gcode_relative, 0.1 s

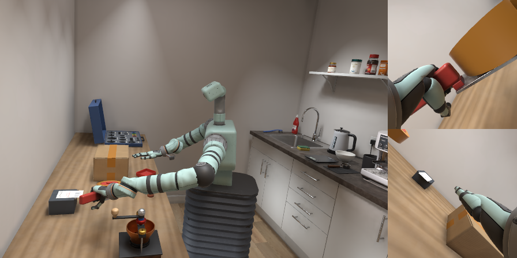R 422 36 160, 41 10 -91, 88 22 42, 25, tips 47 87 62, 23 120 81, 4 129 85. L 519 520 155, 46 -8 -89, -86 22 -46, 0, tips -14 -20 94, 16 -27 68, 5 -27 66. Base. Camera 70 1535 733, 6 -97 -21, -99 -8 9

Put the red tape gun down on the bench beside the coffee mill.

T1 G91 G1 X0.0 Y0.0 Z0.0 A0.0 B0.0 C0.0 S25.2
T2 G91 G1 X-0.1 Y-0.2 Z-3.2 A1.2 B2.1 C-3.1 S0.0
